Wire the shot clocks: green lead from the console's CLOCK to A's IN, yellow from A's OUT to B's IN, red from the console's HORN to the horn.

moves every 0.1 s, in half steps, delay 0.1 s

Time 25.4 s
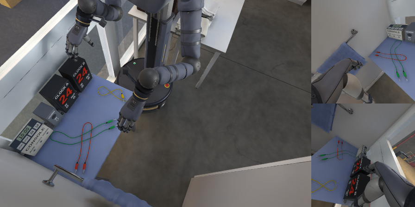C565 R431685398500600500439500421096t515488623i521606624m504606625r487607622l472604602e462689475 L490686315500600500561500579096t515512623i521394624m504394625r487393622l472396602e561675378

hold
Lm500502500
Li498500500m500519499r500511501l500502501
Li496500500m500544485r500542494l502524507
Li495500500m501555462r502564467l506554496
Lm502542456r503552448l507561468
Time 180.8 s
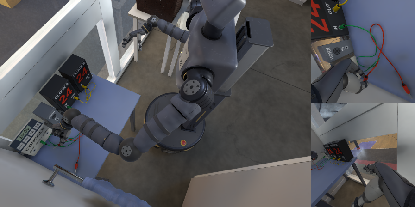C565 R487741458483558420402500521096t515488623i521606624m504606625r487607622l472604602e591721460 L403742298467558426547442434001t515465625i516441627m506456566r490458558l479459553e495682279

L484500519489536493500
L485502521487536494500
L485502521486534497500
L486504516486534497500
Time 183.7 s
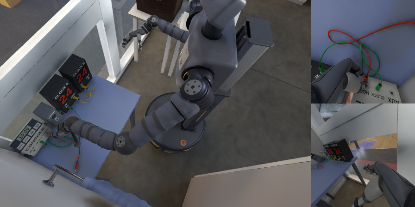C565 R487741458483558420402500521096t515488623i521606624m504606625r487607622l472604602e591721460 L387753310410536476477414455001t515465625i516441627m506456566r490458558l479459553e490681285

hold
hold
hold
L496500500t501488496i502512496
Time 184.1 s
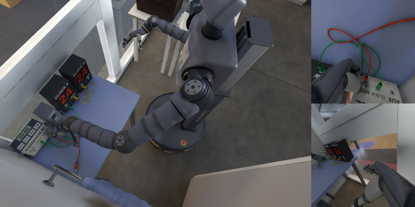C565 R487741458483558420402500521096t515488623i521606624m504606625r487607622l472604602e591721460 L387753310410536476477414455001t515465625i516441627m506456566r490458558l479459553e489681286

L494498501i502513496m500499499r499499499l500499499
L492498503t501486495i502514495m500499498r499499498l500499498
L490498504t502484494i503516494
Lt502482493i503518493
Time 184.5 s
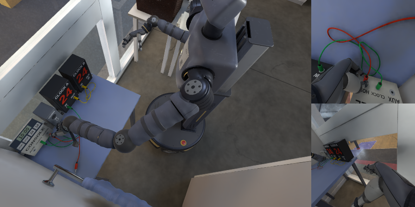C565 R487741458483558420402500521096t515488623i521606624m504606625r487607622l472604602e591721460 L386753310410537476477414455000t515464624i516442626m507455564r490458557l478458552e489681287

Lt502480493i504520492m500500499
Lt502478492i504523491
Lt502476490i504525489
hold
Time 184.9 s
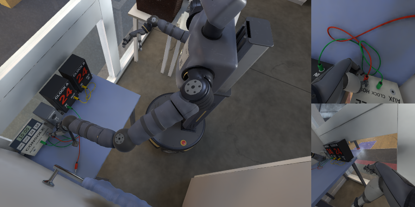C565 R487741458483558420402500521096t515488623i521606624m504606625r487607622l472604602e591721460 L385752310410536476477414455000t515463624i516441626m507455563r490458556l478458551e488681288

Lt501487496i502515495
L497500502t500499500i501501500
Lt501502500i501499500
Lt501503500i501498500
Lt500503500i500497500
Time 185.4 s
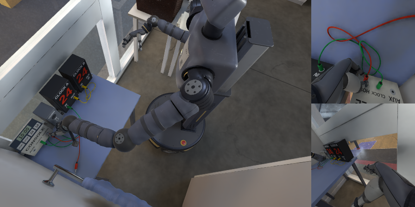C565 R487741458483558420402500521096t515488623i521606624m504606625r487607622l472604602e591721460 L385753311410536476477414455002t516464625i517440627m507455563r490458556l478458551e488681288

Lt499506500i499494499m500501502r500501502l500501501
Lt499504500i498496499m500501506
Li498499499r500502506l501503504
Lm500499505r500501504l501501505
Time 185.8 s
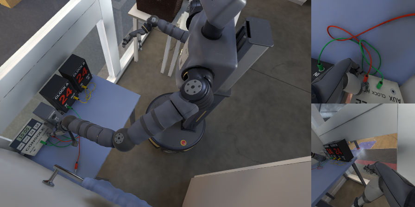C565 R487741458483558420402500521096t515488623i521606624m504606625r487607622l472604602e591721460 L385753311410536476477414455009t515470625i516435626m507456565r490458558l478459552e488681288

Lm500499504l501501503
Lr500500502l500500502
Li500501500r500500502l500500502
L505500497m500500502
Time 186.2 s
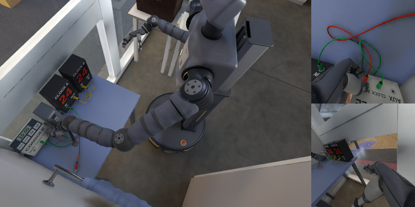C565 R487741458483558420402500521096t515488623i521606624m504606625r487607622l472604602e591721460 L385753311410536476477414455010t515470625i515436626m507455571r490460563l478461557e488681288

L514502492r500500502l501500502
L523504488r500500502
L527504486m499501501
L521502489r500500501l500500501
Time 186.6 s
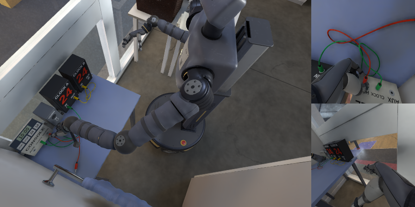C565 R487741458483558420402500521096t515488623i521606624m504606625r487607622l472604602e591721460 L388753309410536476477414455009t515470625i515436626m507455573r490460565l479461559e490681285

Lm500501501
hold
L500500500
hold
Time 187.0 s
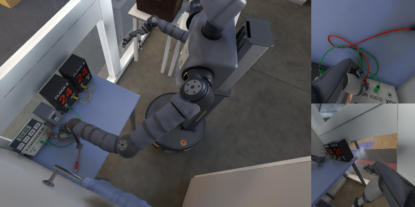C565 R487741458483558420402500521096t515488623i521606624m504606625r487607622l472604602e591721460 L390753308410536476477414455009t515470625i515437626m506457574r490460566l478461560e492681282

Lt500494500i501506500
L499500498
Lt500494500i501506500
Lt500495500i500506500
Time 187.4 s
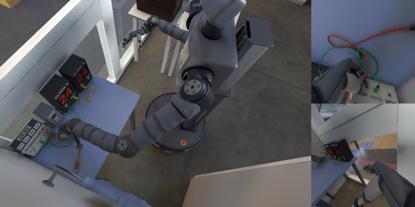C565 R487741458483558420402500521096t515488623i521606624m504606625r487607622l472604602e591721460 L390753308410536476477414455002t515465625i516442626m507457574r490460566l478461560e492681282

Lt500495500i500506500
L499500498t500495500i501506500
Lt500496498i501506498
Lt501487496i502514495m500500498r500500498l500500498
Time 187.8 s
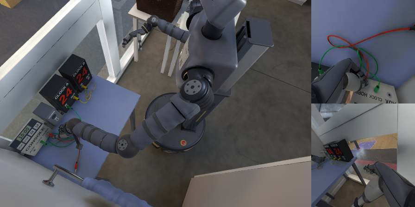C565 R487741458483558420402500521096t515488623i521606624m504606625r487607622l472604602e591721460 L390753307410536476477414455000t515462625i516445627m507457574r490460566l478461560e492681282

L497500502t502480493i504521492m500500497r500500497l501500497
L493498504t502478492i504522491m500500497
L488498507i504522491m500500497r500500497l501499497
L484498508m500500497r500500497
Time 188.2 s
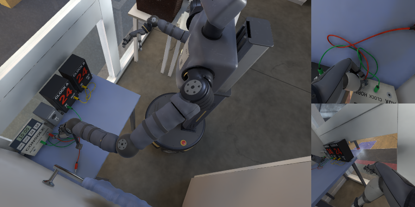C565 R487741458483558420402500521096t515488623i521606624m504606625r487607622l472604602e591721460 L390753307410537475477413455000t515461625i516446626m507457571r490460563l479461557e491681283

L483498511m500500497l501500498
Lm500500497r500499497l500500498
hold
L491498508m500500497r500499497l500500498
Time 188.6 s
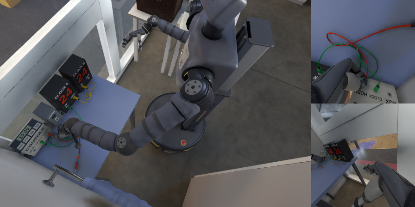C565 R487741458483558420402500521096t515488623i521606624m504606625r487607622l472604602e591721460 L388754308410537475477413455000t516460625i517447626m507456567r490459560l479460554e490681284

R501500502
L494496506m500500497r500499498l500499498
R498500501
hold
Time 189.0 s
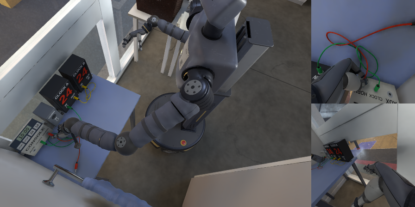C565 R487741458483558420402500521096t515488623i521606624m504606625r487607622l472604602e591721460 L388754308410537475477413455000t517459624i517450625m507456564r490458557l478459552e490681284

L497498507t500483493i502517493m500499500
L503496505t499492496i501507496m500500504r500501502l500500502
L507496503t498503499i498492501m500500506r500502507l501501505
L508496505t498507500i497487501m500500506r500501505l500501504
Lt499507500i498484501m500500506l501502504
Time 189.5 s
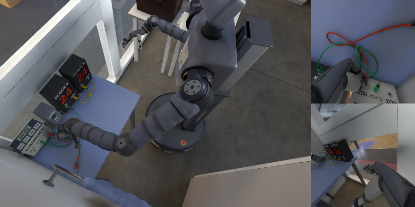C565 R486741458483558420402500521096t515488623i521606624m504606625r487607622l472604602e591721460 L388754308410536476477414455000t516461624i518450625m507456567r490459559l478460554e491681284

R503500501 Lt499506500i498488499m500500505r500500502l501501503
Lt500502500i499498499
Li500503499r500500502l500500502
Lr500500502
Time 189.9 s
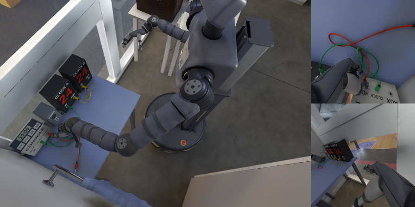C565 R487741458483558420402500521096t515488623i521606624m504606625r487607622l472604602e591721460 L389753309410536476477414455007t515468624i515435626m507456574r490460564l479461558e491681283

Lr500500502
Li500501500
hold
hold
Lt500496500i500504500
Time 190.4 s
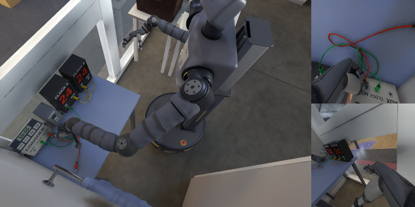C565 R487741458483558420402500521096t515488623i521606624m504606625r487607622l472604602e591721460 L389753309410536476477414455005t515467624i516439625m507456574r490460566l479461559e491681283

hold
Lt500496500i500504500
Lt500496500i501505500
Lt500496500
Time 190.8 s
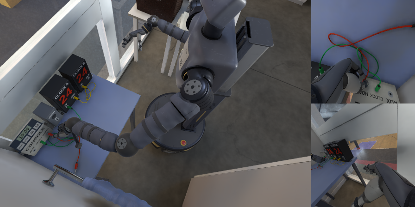C565 R487741458483558420402500521096t515488623i521606624m504606625r487607622l472604602e591721460 L389753309410536476477414455000t515463624i516443625m507456574r490460566l479461559e491681283

Lt500496500i501505500
L500498500t500496499i501505499
Lt500491497i501510496m500500498r500500498l500499498
Lt501487496i502514495m500500497r500500497l501500497
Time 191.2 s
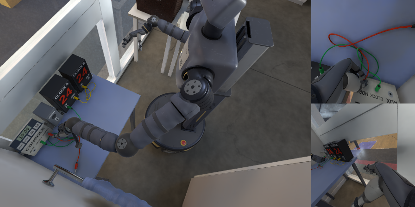C565 R487741458483558420402500521096t515488623i521606624m504606625r487607622l472604602e591721460 L389753309410536476477414455000t515462625i517445626m507456574r490460566l479461559e491681283

Lm500500497l501499497
Lm500500497r500500497l501499497
Lm500500497r500500497
Lt501487496i502514495m500500497l500500498
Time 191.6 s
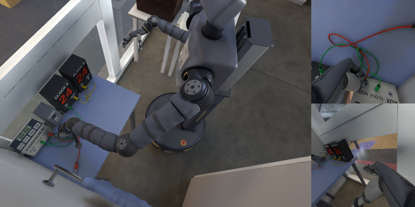C565 R487741458483558420402500521096t515488623i521606624m504606625r487607622l472604602e591721460 L389753309410536476477414455000t516461625i516446626m507456569r490460561l479460555e491681283

Lt501487495m500500497r500500497l500500498
L498500501t501486495i503515494m500500497l500500498
L495500503t501484494i503517493m500500497r500499497l500499498
L492500505m500500497l500499498
L487500506
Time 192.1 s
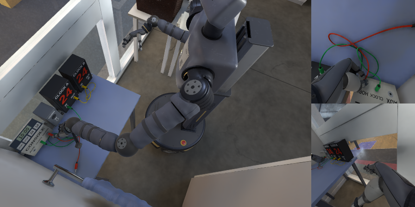C565 R487741458483558420402500521096t515488623i521606624m504606625r487607622l472604602e591721460 L389753309410537475477414455000t516461625i516446626m507456565r490459558l479459552e491681283

L485498507m500499498r499499499l500499499
hold
hold
Lr500499499
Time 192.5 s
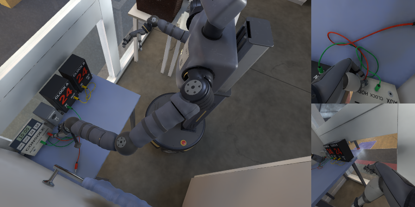C565 R487741458483558420402500521096t515488623i521606624m504606625r487607622l472604602e591721460 L388753309410537475477414455000t516461625i516446626m507455563r490458557l478458551e490681285

hold
L492498505t501481493i503520492r500499499
L487498510t502480492i504520491
L486498511t501480492i503521491
L486498511
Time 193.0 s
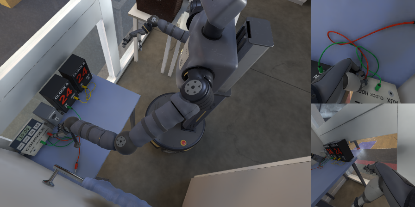C565 R487741458483558420402500521096t515488623i521606624m504606625r487607622l472604602e591721460 L387753309410537475477414455000t517460624i519446626m507455563r490457556l478458551e490681285

L487496513
L487496513
L491496508
L501498502
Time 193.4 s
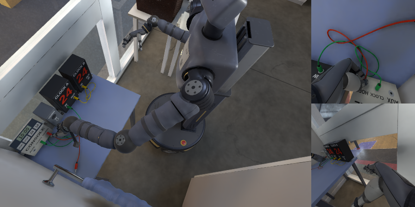C565 R487741458483558420402500521096t515488623i521606624m504606625r487607622l472604602e591721460 L387753309411537475477413456000t516460624i516446626m507455563r490457556l478458551e489681287

L507498500
hold
hold
L502498503i504520491
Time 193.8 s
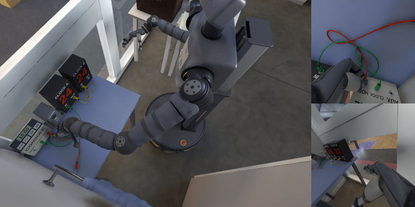C565 R487741458483558420402500521096t515488623i521606624m504606625r487607622l472604602e591721460 L387753309410536476477413455000t516460624i516446626m507455563r490457556l478458551e490681285

Lt501487495i503514494m500500502r500500502l500501501
R500500500 L504498502t500501499i500499499m500502504r500502506l501502503
Lt500512500i499488499m500501509r500502505l500501505
L502500503t499514500i497486499m500500506r500502507l501502507
Lt499513500i498487499m500500504
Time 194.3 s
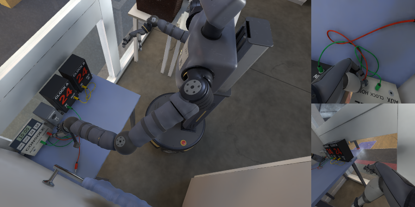C565 R487741458483558420402500521096t515488623i521606624m504606625r487607622l472604602e591721460 L387753309410536476477414455000t516463624i516443625m507457568r490459561l479460554e490681285

Lt499505500i499495500m499500502r500500504
Lt500501500m499500502
Lm500500502
Lm500500502
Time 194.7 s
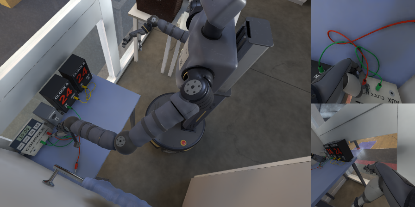C565 R487741458483558420402500521096t515488623i521606624m504606625r487607622l472604602e591721460 L387753309410536476477414455015t515474624i515432625m506457573r490460566l479461559e490681285

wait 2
L502498499
L506496501
L511492503
L518486503502498499500
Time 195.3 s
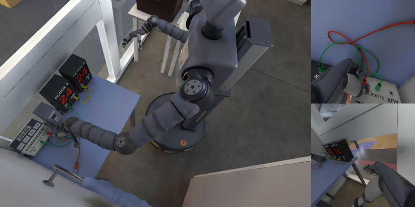C565 R487741458483558420402500521096t515488623i521606624m504606625r487607622l472604602e591721460 L388753309410536476477414455015t515474624i515432625m506457574r490460566l479461559e490681285

L524480501503494498500
L528478499505488497500
L526476493510480496500
L521476489514472496500
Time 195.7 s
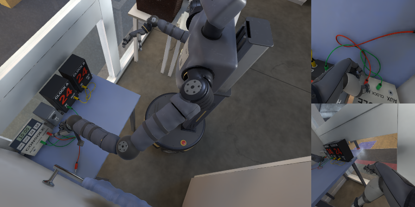C565 R487741458483558420402500521096t515488623i521606624m504606625r487607622l472604602e591721460 L393749310412538472478415452015t515474624i515432625m506457574r490460566l479461559e493680279

L518478487516468495500
L516480483516466495500
L514480482517466497500
L516480483518466498500e507488484
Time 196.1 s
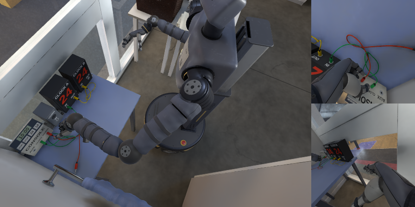C565 R487741458483558420402500521096t515488623i521606624m504606625r487607622l472604602e591721460 L398744306423546456489423437015t515474624i515432625m506457574r490460566l479461559e495678275

L516480481516466499500
L513482480516466499500
L513488480517466501500
L514492477517466501500
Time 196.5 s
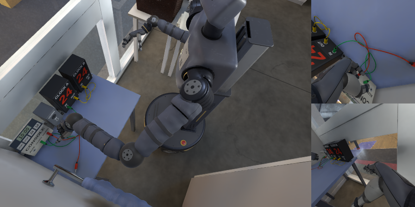C565 R487741458483558420402500521096t515488623i521606624m504606625r487607622l472604602e591721460 L401741302434552446504430428015t515474624i515432625m506457574r490460566l479461559e496676273

L516496476517466504500
L515500474516466507500
L515502474516466507500
L513502475516468507500
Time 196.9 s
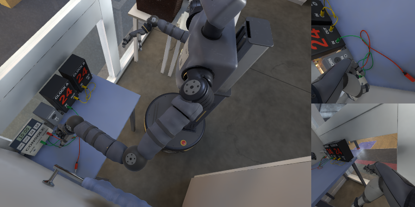C565 R487741458483558420402500521096t515488623i521606624m504606625r487607622l472604602e591721460 L405740296448558437525440424015t515474624i515432625m506457574r490460566l479461559e500677269

L512502474516466507500
L514504473514466508500
L515502474514466510500
L515502474514466510500
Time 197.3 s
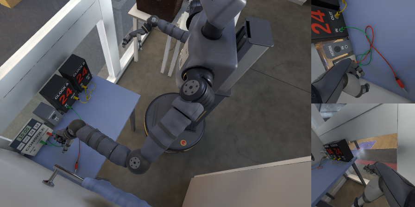C565 R487741458483558420402500521096t515488623i521606624m504606625r487607622l472604602e591721460 L408741290461563433547451427015t515474624i515432625m506457574r490460566l479461559e503678267

L513504475514466510500
L512506478512466511500
L512510478510466513500
L511512479510466515500
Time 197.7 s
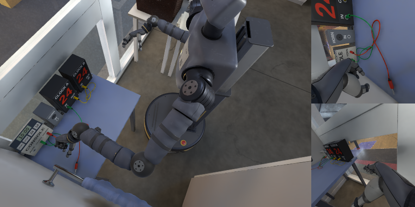C565 R487741458483558420402500521096t515488623i521606624m504606625r487607622l472604602e591721460 L412742285474568431569463437015t515474624i515432625m506457574r490460566l479461559e507680265

L512512481510466515500
L513514483508466514500
L513514483507466515500
L511514484506466517500
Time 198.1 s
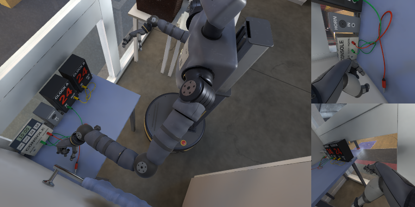C565 R487741458483558420402500521096t515488623i521606624m504606625r487607622l472604602e591721460 L415745280484570431586475455015t515474624i515432625m506457574r490460566l479461559e510683264

L510512482506466517500
L512514481503466517500
L512514481502468515500
L511512484502470515500e501514509
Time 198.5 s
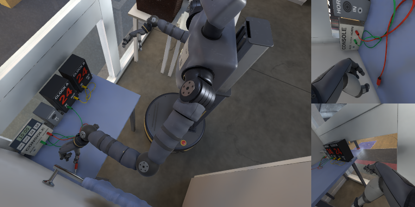C565 R487741458483558420402500521096t515488623i521606624m504606625r487607622l472604602e591721460 L418748276493572431597489479015t515474624i515432625m506457574r490460566l479461559e512688266

L509510485501474513500e498510508
L508508490499480510500
L504506495499488506500
L501502497499494503500
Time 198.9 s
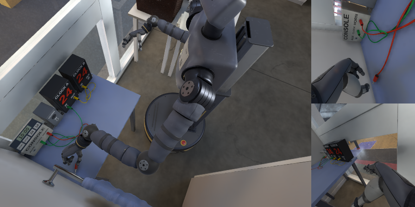C565 R487741458483558420402500521096t515488623i521606624m504606625r487607622l472604602e591721460 L420750273500572431600499499015t515474624i515432625m506457574r490460566l479461559e512691268

hold
hold
L500506500
L501516502
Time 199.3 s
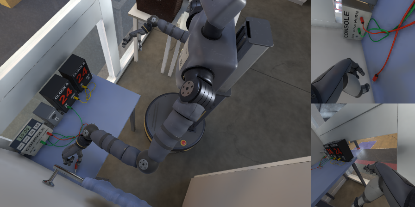C565 R487741458483558420402500521096t515488623i521606624m504606625r487607622l472604602e591721460 L420750273501572431600500500015t515474624i515432625m506457574r490460566l479461559e512691269

L503526501498502501500
L501534502
L501536502
L501532502
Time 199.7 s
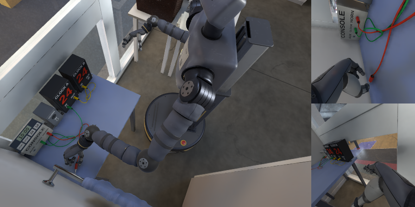C565 R487741458483558420402500521096t515488623i521606624m504606625r487607622l472604602e591721460 L420755273500572430600500500015t515474624i515432625m506457574r490460566l479461559e512693270

L500522500
L500512500
hold
hold
